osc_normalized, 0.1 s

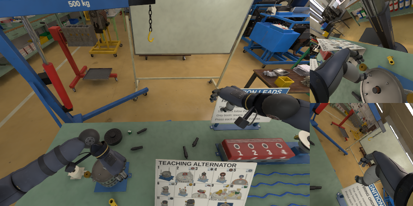R 501 -300 1203, 40 -7 -92, 80 51 31, 39, tips 15 20 124, 24 74 126, 6 74 126, -10 40 66, -21 39 60. L 294 163 979, 0 0 -100, 58 82 0, 38, tips 15 -20 124, 24 -73 126, 6 -73 125, -10 -40 61, -21 -39 55. Base. Camera 131 -3 1603, 69 -2 -72, -3 -100 0

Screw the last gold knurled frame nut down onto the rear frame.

[0.000, 0.000, 0.000, 0.000, 0.000, 0.000, 0.19, 0.000, 0.000, 0.000, 0.000, 0.000, 0.000, 0.000, 0.000, 0.000, 0.000, 0.000, 0.000, 0.000, 0.000, 0.000, -0.007, -0.013, 0.003, 0.000, 0.000, 0.000, 0.20, 0.000, 0.000, 0.000, 0.000, 0.000, 0.000, 0.000, 0.000, 0.000, 0.000, 0.000, 0.000, 0.000, 0.002, 0.011, 0.000, 0.000, 0.000]
